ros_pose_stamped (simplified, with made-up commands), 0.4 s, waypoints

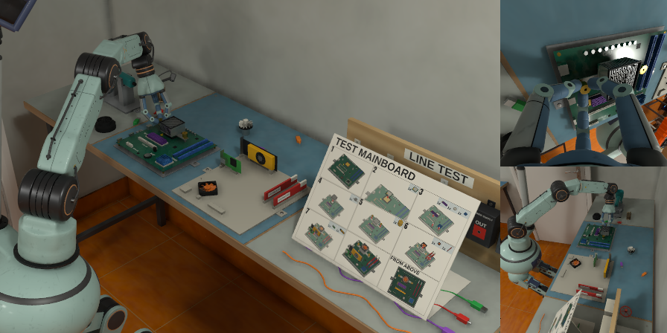R 524 275 45, 0 -37 -93, -60 -75 29, 12, tips 0 -12 145, 14 8 146, -13 6 145. Base. Camera -658 -1385 1148, 58 61 -54, 72 -69 0
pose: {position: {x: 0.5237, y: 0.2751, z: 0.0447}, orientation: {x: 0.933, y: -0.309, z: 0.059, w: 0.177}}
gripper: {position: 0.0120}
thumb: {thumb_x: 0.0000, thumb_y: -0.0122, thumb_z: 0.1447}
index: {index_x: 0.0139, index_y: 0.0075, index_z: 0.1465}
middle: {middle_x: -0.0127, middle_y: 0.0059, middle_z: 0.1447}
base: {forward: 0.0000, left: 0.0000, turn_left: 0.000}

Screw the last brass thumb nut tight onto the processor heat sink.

pose: {position: {x: 0.5236, y: 0.2750, z: 0.0471}, orientation: {x: 0.959, y: -0.210, z: 0.039, w: 0.187}}
gripper: {position: 0.0107}
thumb: {thumb_x: 0.0000, thumb_y: -0.0134, thumb_z: 0.1449}
index: {index_x: 0.0150, index_y: 0.0085, index_z: 0.1465}
middle: {middle_x: -0.0138, middle_y: 0.0059, middle_z: 0.1448}
base: {forward: 0.0001, left: 0.0000, turn_left: 0.000}
